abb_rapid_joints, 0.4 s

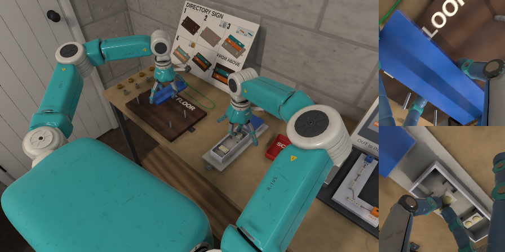R joints 119 37 -103 82 -59 74 70, 502 -76 62, 0 0 -100, -99 17 0, 5, tips 0 -10 121, 79 0 121, 0 9 122, -81 0 120. L joints 99 60 -79 88 -75 92 -51, 523 248 85, -1 0 -100, -17 -99 0, 51, tips 0 32 123, 87 0 115, 0 -33 123, -82 0 118. Torso joints 317. Base. Camera -33 -296 704, 53 43 -73, 58 -81 -5
T_ROB_R: MoveAbsJ [118.7,36.8,-103.0,82.5,-58.7,73.9,70.0], vmax, fine, tool0;
T_ROB_R: g_MoveTo 5.3;
T_ROB_R: Set_thumb [0.0,-9.9,121.4];
T_ROB_R: Set_index [79.2,0.0,120.7];
T_ROB_R: Set_middle [0.0,8.9,121.7];
T_ROB_R: Set_ring [-80.8,0.0,120.1];
T_ROB_L: MoveAbsJ [99.4,60.1,-78.7,87.6,-75.3,92.2,-51.4], vmax, fine, tool0;
T_ROB_L: g_MoveTo 51.3;
T_ROB_L: Set_thumb [0.0,32.1,122.8];
T_ROB_L: Set_index [86.8,0.0,114.8];
T_ROB_L: Set_middle [0.0,-32.5,122.7];
T_ROB_L: Set_ring [-81.7,0.0,118.2];
Set_torso [316.6];
Set_base [0.0,0.0,0.0];

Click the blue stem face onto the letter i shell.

T_ROB_R: MoveAbsJ [117.4,36.3,-103.7,83.3,-59.9,72.1,70.9], vmax, fine, tool0;
T_ROB_R: g_MoveTo 0.0;
T_ROB_R: Set_thumb [0.0,11.4,106.2];
T_ROB_R: Set_index [79.1,0.0,120.7];
T_ROB_R: Set_middle [0.0,-21.2,95.6];
T_ROB_R: Set_ring [-84.7,0.0,117.4];
T_ROB_L: g_MoveTo 36.4;
T_ROB_L: Set_thumb [0.0,3.7,110.0];
T_ROB_L: Set_index [83.4,0.0,116.9];
T_ROB_L: Set_middle [0.0,5.4,101.8];
T_ROB_L: Set_ring [-78.1,0.0,120.1];
Set_base [0.2,0.0,0.0];
